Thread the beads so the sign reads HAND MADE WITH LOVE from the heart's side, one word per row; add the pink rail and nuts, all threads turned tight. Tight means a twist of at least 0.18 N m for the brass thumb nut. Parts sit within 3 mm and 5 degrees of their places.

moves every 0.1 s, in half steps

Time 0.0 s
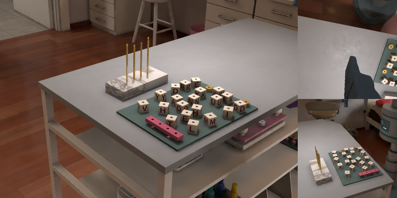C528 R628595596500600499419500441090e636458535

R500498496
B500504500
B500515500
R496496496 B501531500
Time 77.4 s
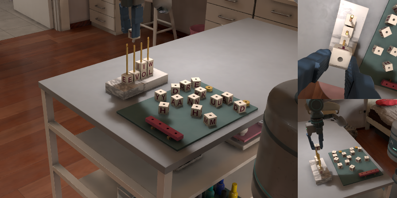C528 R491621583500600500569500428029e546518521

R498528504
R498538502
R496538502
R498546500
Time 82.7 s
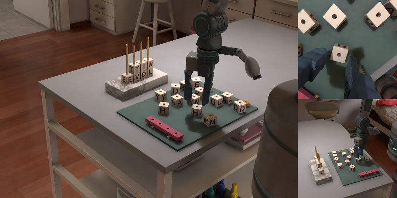C528 R546658536500600500594500467036e558503517

R496524502
R496544502
R496552502
R496540502
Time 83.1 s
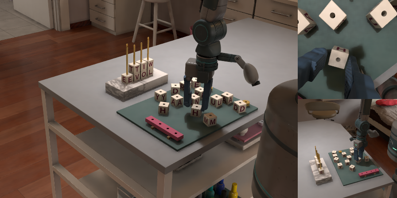C528 R546664536500600500594500467036e555508520

R494524500
R494512500
hold
R496504500
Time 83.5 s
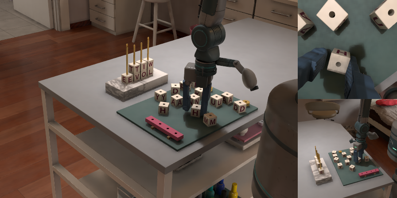C528 R545667536500600500594500467036e554511522

R496502500500502500489
hold
R496502500500500500500
hold
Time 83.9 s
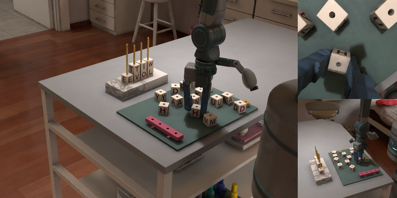C528 R545667536500600500594500466029e554511522

hold
hold
R498504500500500498496
R498500500
R496478500
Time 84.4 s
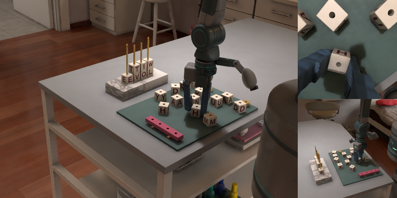C528 R545667537500600500594500466029e554511522

R494452500
R488426504500502500500
R480414512500504500500
R466412526500506500500
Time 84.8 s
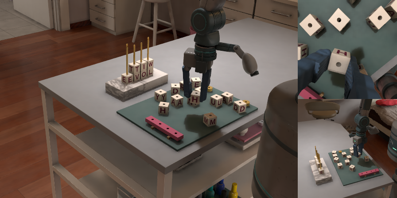C528 R544653537500600500594500465029e559500514

R452418535498510500500
R438428545498514500500
R425438553500516500500
R419448559500516500500
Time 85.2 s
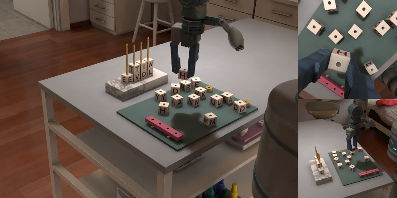C528 R532637546500600500590500457029e562494508

R415456561500518500500
R413464563500518500500
R411470565500518502500
R411472565502518502500
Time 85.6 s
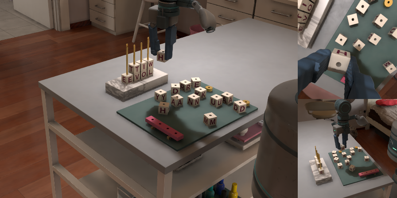C528 R515628558501600499584499446029e556498510

R413472565502520502500
R413474565502520500500
R413476565500518502500
R419482559500516502500
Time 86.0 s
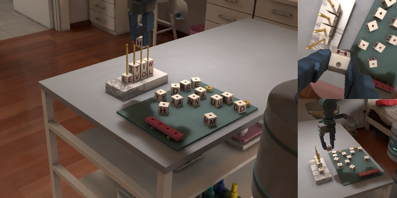C528 R498622571501600499575499434029e549508515

R431488549502514502500
R450500535502510502500
R468508524502506502500
R482510512
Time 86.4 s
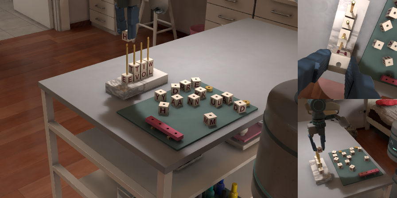C528 R487620579500600500570500429029e544517519

hold
R496504502
hold
hold
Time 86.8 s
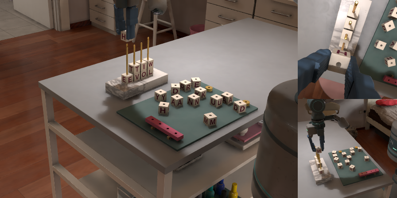C528 R487621579500600500570500428029e544517519

hold
hold
R494504502
hold
hold
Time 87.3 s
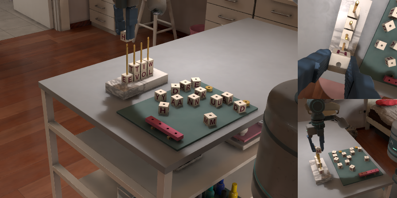C528 R486621579500600500570500428029e544518519

hold
R498516500
R498532500
R498550502
R498560502
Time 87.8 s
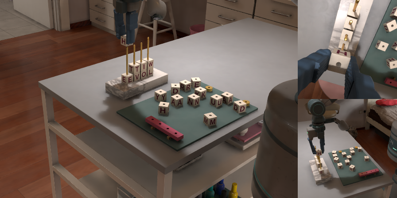C528 R487626579500600500570500428029e543520520

R498582500
R496598500
R496598502
R498584502
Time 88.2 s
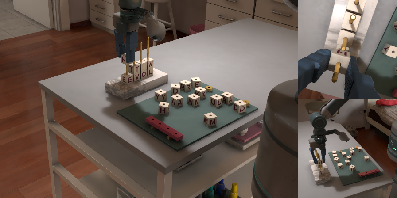C528 R487644579500600500570500428029e540529523

R498560502
R496542500
R496522502
hold
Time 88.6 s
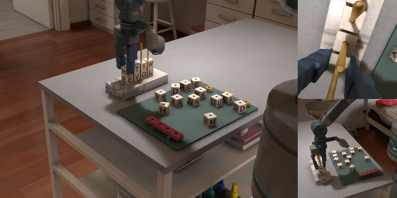C528 R487653579500600500570500428029e538535525

hold
hold
hold
R496504500500500498510
R496504500500500498507
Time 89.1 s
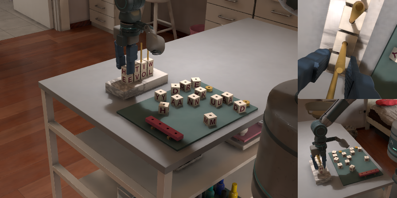C528 R487653579500600500570500428038e538535525

hold
hold
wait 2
R498494500
R500478498
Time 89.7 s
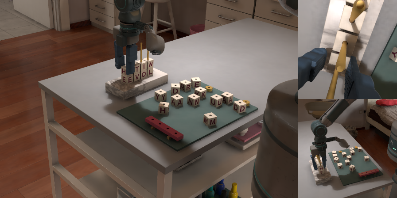C528 R487652579500600500570500428036e538534525

R500448500
R498422500
R496404502
R496402500
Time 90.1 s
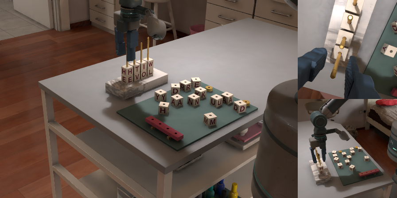C528 R487637579500600501570500428036e541525522

R498418500498502500500
R500442498498504500500
R510464490500514500500
R522478476500526498500
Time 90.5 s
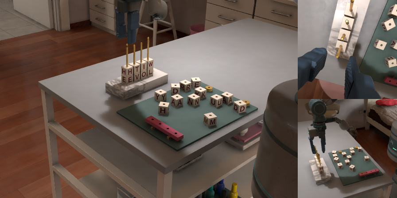C528 R488624578500600500567500426036e544517519

R542494456500542498500
R557508443498554500500
R567518435498562500500
R569524433498564500500
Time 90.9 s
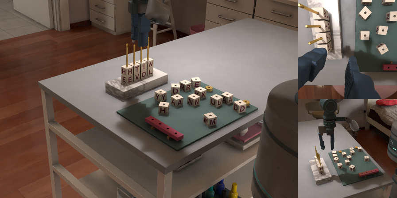C528 R500624567500600500536500407036e550505513

R569530433498566498500
R569532433498566500500
R569534433498566500500
R569534433500566500500
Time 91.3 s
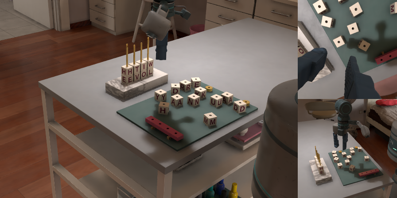C528 R515629553499600500490500401036e556497507

R569534433498566498500
R569536433498564498500
R569542433498564500500
R569546433500566500500
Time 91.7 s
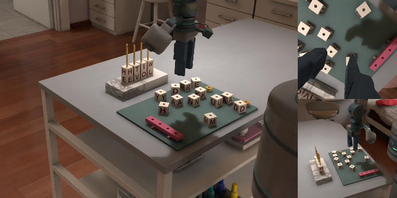C528 R529637540500600500446500416036e560492504

R567554433500566500500
R565562435498562500500
R555568445498554500500
R542570458500542498500
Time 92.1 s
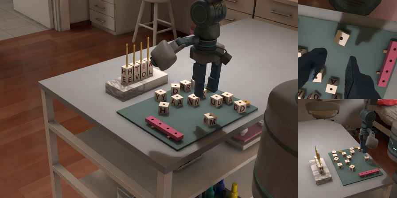C528 R543648527499600500415499447036e559495507

R522558474500524498500
R508544486500510500500
R500524496
hold
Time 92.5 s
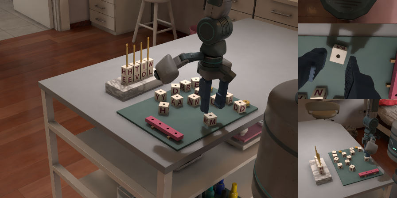C528 R547658523499600500410499457036e555501512

R498502500500500498500
hold
hold
hold
hold
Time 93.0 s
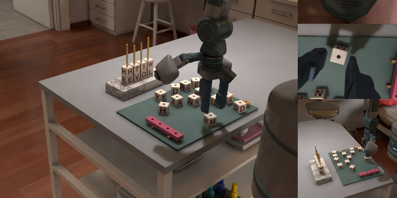C528 R547657523500600500410500457036e555501512

hold
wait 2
R496524498
R498544498
R498552498
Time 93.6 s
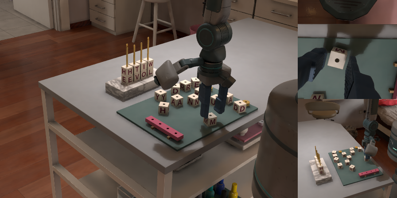C528 R547663523500600499410499457036e553504514

R498542502
R502524500
R504510502
R504504502
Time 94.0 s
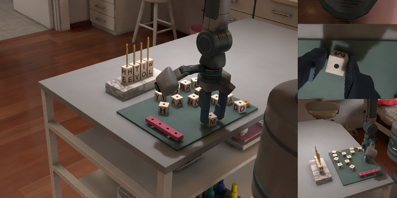C528 R547667523499600499410499457036e551509517

hold
hold
R498502502502500498489
hold
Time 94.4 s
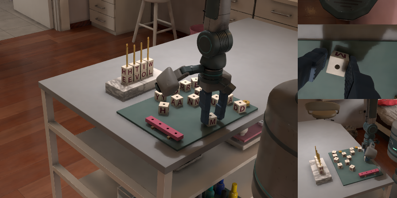C528 R548667523499600500410499457030e551509518

hold
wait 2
R498502502500500498496
hold
hold
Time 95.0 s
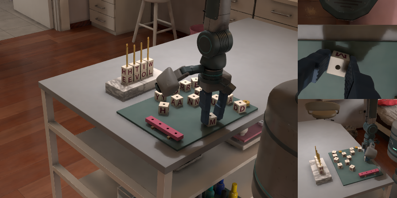C528 R548667523500600499410499457029e551509518

hold
hold
R498500504
hold
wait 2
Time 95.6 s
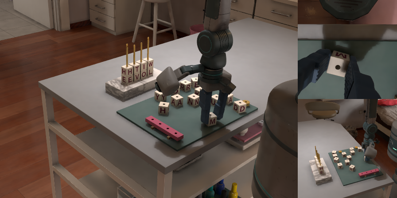C528 R548667523499600499410499457029e551509518

R498474504
R496446504
R492422514502504498500
R484416524502510498500
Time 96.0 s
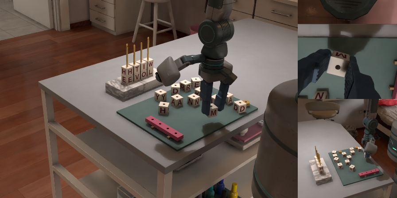C528 R548657524499600500409499458029e556500512

R472414544500520498500
R461422560498526500500
R451432575498532500500
R445442585500538500500
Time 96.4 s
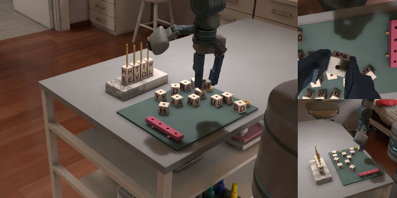C528 R541640535500600500403500475029e564491506

R443452591500540498500
R441460595500542500500
R439468597502542500500
R439472599502542500500
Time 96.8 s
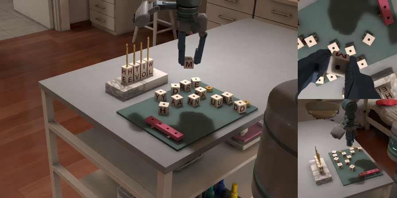C528 R529631554500600499400500505029e563494509

R439476599502542500500
R439476599502544502500
R439476599502544502500
R439476599502544500500
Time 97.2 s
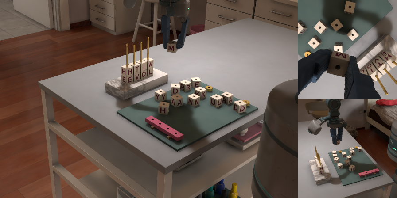C528 R517625574500600499406501535029e559502517

R437478601502542500500
R439480599502542500500
R443484591502540502500
R451492579502534502500
